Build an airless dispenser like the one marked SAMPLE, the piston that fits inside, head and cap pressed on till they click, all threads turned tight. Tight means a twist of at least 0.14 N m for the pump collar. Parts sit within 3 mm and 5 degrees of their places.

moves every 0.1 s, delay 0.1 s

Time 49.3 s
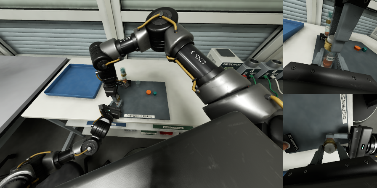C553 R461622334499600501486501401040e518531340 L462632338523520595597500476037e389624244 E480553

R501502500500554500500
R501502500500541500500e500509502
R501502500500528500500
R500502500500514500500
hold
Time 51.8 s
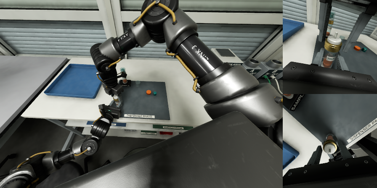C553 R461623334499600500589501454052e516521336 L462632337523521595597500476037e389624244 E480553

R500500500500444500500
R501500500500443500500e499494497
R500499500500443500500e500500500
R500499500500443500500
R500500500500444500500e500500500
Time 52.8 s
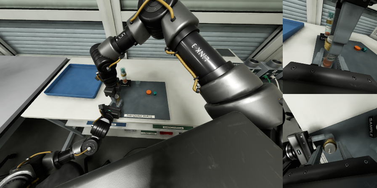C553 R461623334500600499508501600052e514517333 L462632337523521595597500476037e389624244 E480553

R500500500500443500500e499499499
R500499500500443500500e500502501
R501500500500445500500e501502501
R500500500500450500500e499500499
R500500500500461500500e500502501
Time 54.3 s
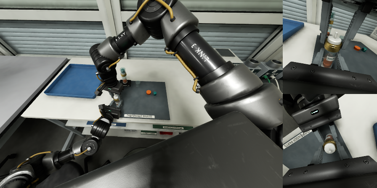C553 R461623334500600500406500535040e513517333 L462632337523521595597500476037e389624244 E480553

R500500500500516500492
R500500500500530500500
R500500500500543500500
R500500500500552500500
R500500500500555500500
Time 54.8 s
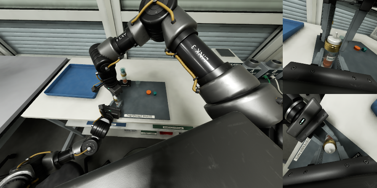C553 R461623334500600500433500574040e514520334 L462632337523521595597500476037e389624244 E480553

R500500500500557501500
R500500500500557501500
R500500500499557501500
R500500500499557501500
R500500500500556500500
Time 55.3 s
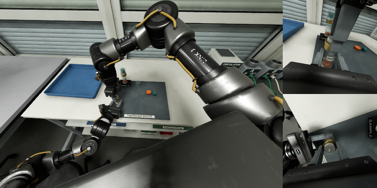C553 R461623334499600500534500594040e518528339 L462632337523521595597500476037e389624244 E480553

R500500500499557500500
R500500500499557501500e502505502 L500500500500500499500
R500500500500557501500e503498501
R500500500500557501500
R499500500499556501500e501502501
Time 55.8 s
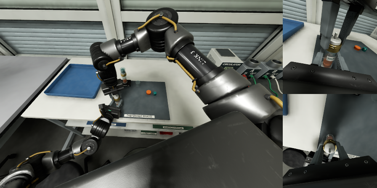C553 R461623334499600501595500532040e518531340 L462632338523522595597500476037e388624244 E480553

R499500500499556501500e502500501
R500500500500557501500e502496500
R500500500500557502500
R500500500500557502500e502499501
R500500501500557501500e502499501
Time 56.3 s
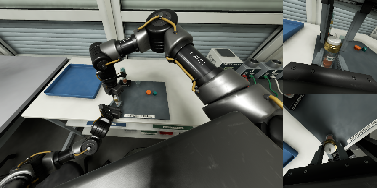C553 R462623334500600500579500439040e518532340 L462632338523521595597501476037e389624244 E480553

R500500501501557501500e500495499
R500500500501556501500e500501500 L499501499
R500500500501556501500e501498500
R501500500500557500500e500500500
R501500501500557500500e500500500
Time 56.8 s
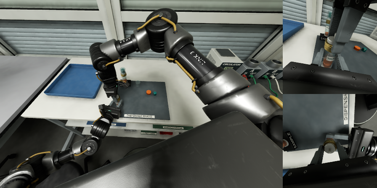C553 R461623334499600501492500400040e518531340 L462632337524520595597500476037e389624244 E480553

R501500500500555500500e498500499
R501500500500550500500
R501500500500538500500
R501500500500526500500
R501500500500513500500
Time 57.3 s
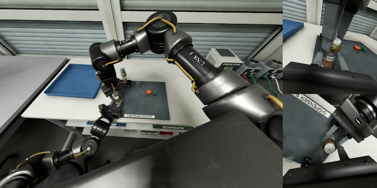C553 R461623334500600501420500440040e518533340 L462632337524521595597500476037e388624244 E480553

hold
hold
R501500500500500500513
hold
hold
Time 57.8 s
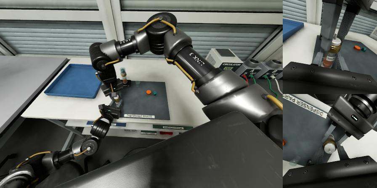C553 R462623334500600501417501444053e518534340 L462632337524521595597499476037e388624244 E480553

hold
R499500500500498500500
R499500500500492500500
R500500500500483500500e499493498
R500500500500469500500
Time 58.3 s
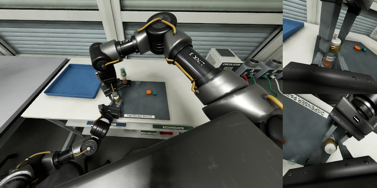C553 R461623334500600501421500438053e518533340 L462632337524521595597499476037e388624244 E480553

R500500500501455500500
R499499500500446500500e498487496
R500500500500443500500
R500499501500442500500
R500500500501442500500e497485494
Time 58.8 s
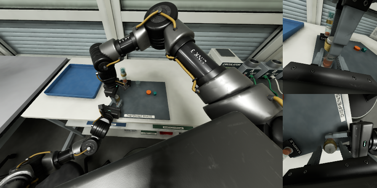C553 R461623334499600501493501400053e517528339 L462632338524521595597499476037e388624244 E480553

R500499500501442500500
R500500500500442500500
R500500500500441500500e496487493
R500500501500441500500
R500500500501442500500
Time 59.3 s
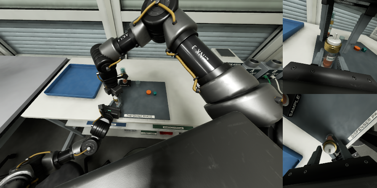C553 R461623334499600501582501442053e516521336 L462632337523521595597499476037e388624244 E480553

R499500500501442500500
R500500500500442500500e497494496
R500499500500442500500e501500501
R500500500500442500500e501502502
R500500500501442500500e500502501
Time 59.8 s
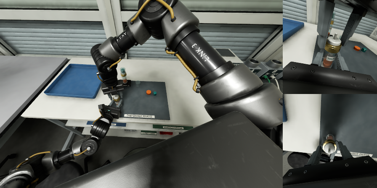C553 R461623334499600499588501548053e514518333 L462632337523521595597499476037e388624244 E480553

R500500500501441500500
R500500500500442500500e499499499
R500500500500441500500e500501500
R500500500500442500500e500501500
R500500500501442500500e500501500
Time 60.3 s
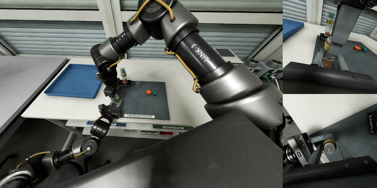C553 R461623334499600499515501599053e514517333 L462632337523521595597499476037e388624244 E480553

R500500500501442500500e499500500
R500500500500442500500e499501500
R500500501500441499500e499501500
R500500500500441500500e499500499
R500500500500442500500e500500500
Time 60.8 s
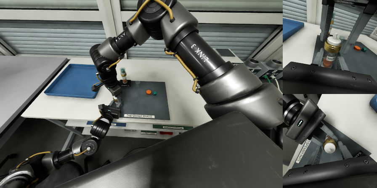C553 R461623334500600500418500557053e513517333 L462632337523521595597499476037e388624244 E480553

R501500500501444500500
R500500500501448500500
R500500500500460500500
R500500500500474499500
R500500501500487500500
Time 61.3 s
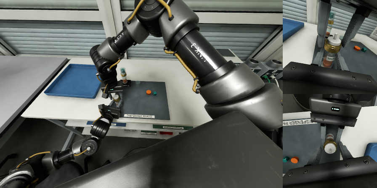C553 R462623334500600501401500486053e512515331 L462632338524520595597499476037e388624244 E480553

R500500500500495500500
hold
R500500500500500500482
R500500500
hold
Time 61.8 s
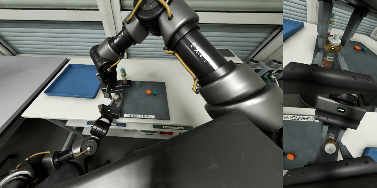C553 R461623335500600501402500478049e512514330 L462632337523521595597499476037e388624244 E480553

hold
R501500500500501499500
R501500500500507499500
R501500500500515500492
R501500500500528500500
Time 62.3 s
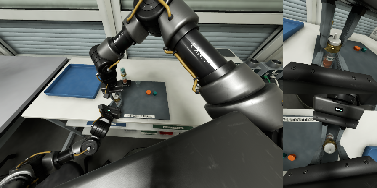C553 R461623334500600501401500484040e512514331 L462632337524521595597499476037e388624244 E480553

R501500500499540500500
R501500500499549500500
R501500500499553500500
R500500500499554500500
R500500500499555500500
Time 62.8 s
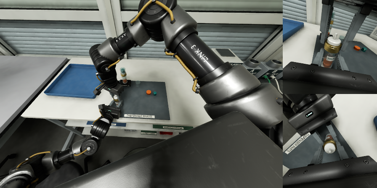C553 R462623334500600500417500556040e514519334 L462632337524521595597499476037e388624244 E480553

R500500500500554500500
R500500500500554500500
R500500500500552501500
R500500500500548501500
R500500500499543501500
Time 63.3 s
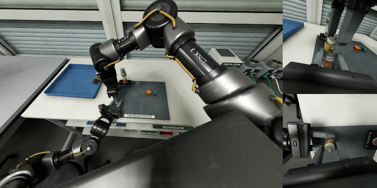C553 R461623334500600500494500600040e517526338 L462632337524521595597499476037e388624244 E480553

R500500500499537500500
R500500500499531500500
R500500500500525500500
R500500500500519500500
R500500501500513500500
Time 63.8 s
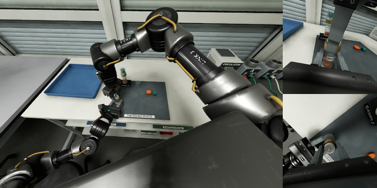C553 R461623334499600500549501587041e518531340 L462632337525521595597499475037e387623244 E480553

R500500501500507500500
hold
hold
R500500500500501500512
hold
